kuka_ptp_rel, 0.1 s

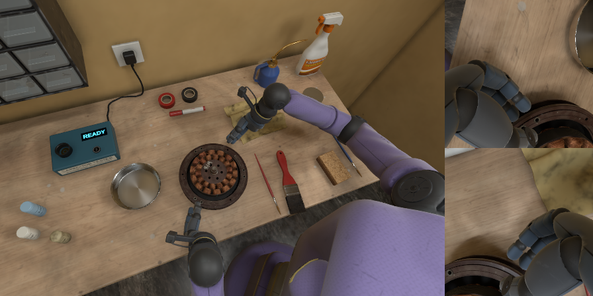R joints 31 50 -12 109 68 -94 130, 500 -327 104, 33 79 -52, 2 -56 -83, 20, tips 17 22 106, 26 58 106, 7 58 106. L joints 43 1 -44 102 31 -88 161, 499 -82 102, 35 -89 -30, -11 -35 93, 19, tips 16 -23 106, 26 -57 106, 7 -57 106. Torso joints 357. Camera 413 40 793, 13 -42 -90, -91 -42 7

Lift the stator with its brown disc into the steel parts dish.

R: PTP_REL {A1 -0.31, A2 -0.71, A3 -0.72, A4 0.19, A5 -0.99, A6 0.54, A7 0.41}
R: GRIP(19.3)
L: PTP_REL {A1 -0.25, A2 -0.46, A3 -0.40, A4 -0.93, A5 -0.56, A6 0.82, A7 -0.12}
L: GRIP(19.0)
